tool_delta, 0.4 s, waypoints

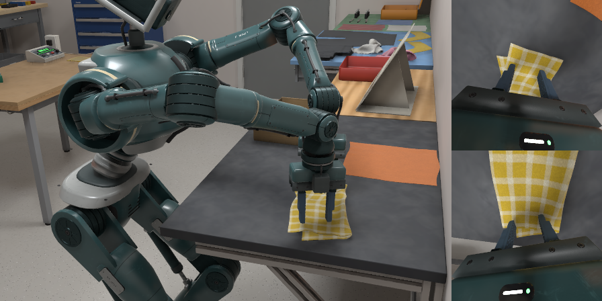R 176 548 966, -1 100 0, 100 1 6, 47. L 216 547 1135, -1 100 0, 97 1 -22, 47. Base. Camera 1358, -1 37 93, 100 4 0

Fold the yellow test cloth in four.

R504489499500500464497 L509499499500500502497
